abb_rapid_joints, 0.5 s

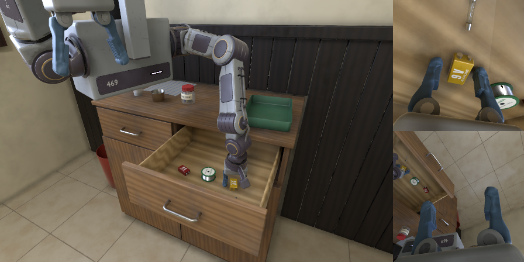R joints 162 12 27 83 74 -71 -50, 377 -237 485, 0 0 -100, 0 -100 0, 72. L joints 93 -6 23 75 30 -22 -54, 384 134 17, -9 11 -99, -78 -63 1, 45. Torso joints 401. Base. Camera 714 -362 548, -63 61 -48, 71 71 -2
T_ROB_R: MoveAbsJ [161.6,11.7,26.6,83.5,74.2,-70.9,-50.5], vmax, fine, tool0;
T_ROB_R: g_MoveTo 72.0;
T_ROB_L: MoveAbsJ [93.5,-5.5,22.5,75.5,29.9,-22.2,-53.5], vmax, fine, tool0;
T_ROB_L: g_MoveTo 45.4;
Set_torso [400.8];
Set_base [0.0,0.0,0.0];

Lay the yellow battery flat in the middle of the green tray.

T_ROB_L: MoveAbsJ [93.8,-5.4,22.6,76.2,29.8,-21.5,-53.3], vmax, fine, tool0;
T_ROB_L: g_MoveTo 0.2;
Set_base [-0.3,0.2,0.0];
